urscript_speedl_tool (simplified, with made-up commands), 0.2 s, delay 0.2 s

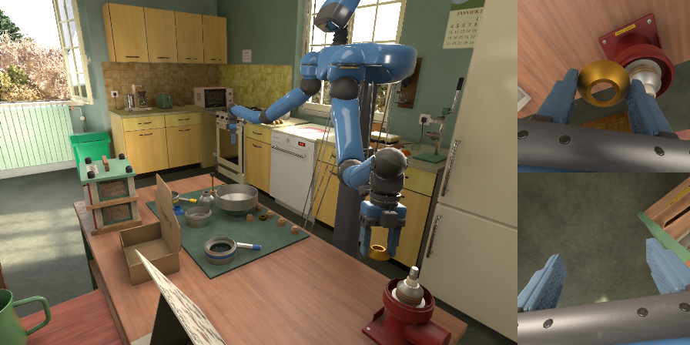R -175 500 2074, 0 100 0, 14 0 -99, 94. L 308 431 645, -1 99 -12, 100 2 2, 58. Base. Camera 1453, 1 34 94, 100 -2 0

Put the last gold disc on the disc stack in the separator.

right: speedl(in_tool([0.000, 0.000, 0.000, 0.00, 0.00, 0.00]), a=5)
right: rq_move(0)
left: speedl(in_tool([-0.074, 0.132, 0.015, -0.02, 0.15, -0.07]), a=5)
left: rq_move(121)
set_base([0.000, 0.000, 0.00])
